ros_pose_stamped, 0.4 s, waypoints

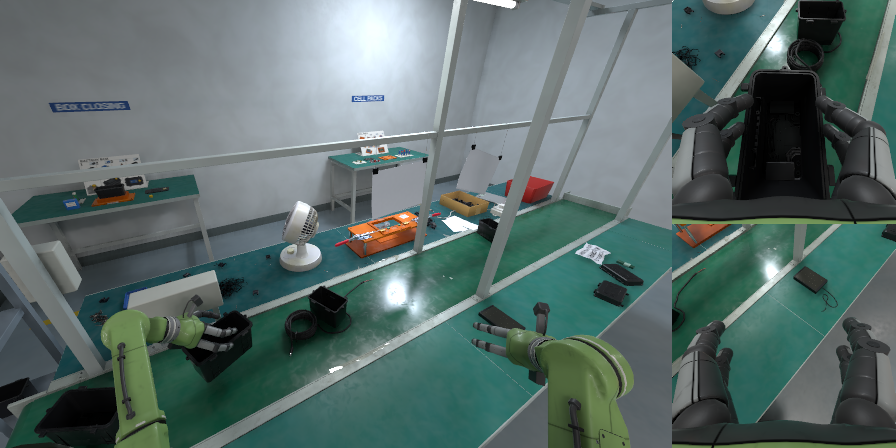R 624 -245 1047, 73 -2 -68, -3 -100 0, 126, tips 18 -74 147, 18 74 147, -18 74 147, -18 -74 147. L 543 502 935, 69 -24 -69, -34 -94 -1, 69, tips 18 43 147, 18 -42 147, -18 -55 146, -18 55 146. Base. Head 16 28. Camera 120 27 1569, 85 25 -47, 28 -96 0
right_pose: {position: {x: 0.6244, y: -0.2449, z: 1.0469}, orientation: {x: 0.916, y: -0.015, z: 0.400, w: 0.006}}
right_gripper: {position: 0.1261}
right_thumb: {thumb_x: 0.0184, thumb_y: -0.0739, thumb_z: 0.1466}
right_index: {index_x: 0.0184, index_y: 0.0737, index_z: 0.1467}
right_middle: {middle_x: -0.0184, middle_y: 0.0738, middle_z: 0.1467}
right_ring: {ring_x: -0.0184, ring_y: -0.0738, ring_z: 0.1467}
left_pose: {position: {x: 0.5426, y: 0.5024, z: 0.9346}, orientation: {x: 0.904, y: -0.163, z: 0.391, w: 0.065}}
left_gripper: {position: 0.0689}
left_thumb: {thumb_x: 0.0184, thumb_y: 0.0426, thumb_z: 0.1469}
left_index: {index_x: 0.0184, index_y: -0.0423, index_z: 0.1469}
left_middle: {middle_x: -0.0184, middle_y: -0.0550, middle_z: 0.1457}
left_ring: {ring_x: -0.0184, ring_y: 0.0551, ring_z: 0.1457}
base: {forward: 0.0000, left: 0.0000, turn_left: 0.000}
head: {pan: 0.286, tilt: 0.485}

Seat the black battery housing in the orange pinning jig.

right_pose: {position: {x: 0.6247, y: -0.2450, z: 1.0467}, orientation: {x: 0.916, y: -0.015, z: 0.400, w: 0.006}}
right_thumb: {thumb_x: 0.0184, thumb_y: -0.0738, thumb_z: 0.1467}
right_index: {index_x: 0.0184, index_y: 0.0736, index_z: 0.1467}
right_middle: {middle_x: -0.0184, middle_y: 0.0736, middle_z: 0.1467}
right_ring: {ring_x: -0.0184, ring_y: -0.0736, ring_z: 0.1467}
left_pose: {position: {x: 0.5719, y: 0.3417, z: 0.9597}, orientation: {x: 0.907, y: -0.135, z: 0.396, w: 0.054}}
left_gripper: {position: 0.0691}
left_thumb: {thumb_x: 0.0184, thumb_y: 0.0428, thumb_z: 0.1469}
left_index: {index_x: 0.0184, index_y: -0.0426, index_z: 0.1469}
left_middle: {middle_x: -0.0184, middle_y: -0.0041, middle_z: 0.1366}
left_ring: {ring_x: -0.0184, ring_y: 0.0042, ring_z: 0.1367}
base: {forward: 0.0001, left: 0.0001, turn_left: 0.000}
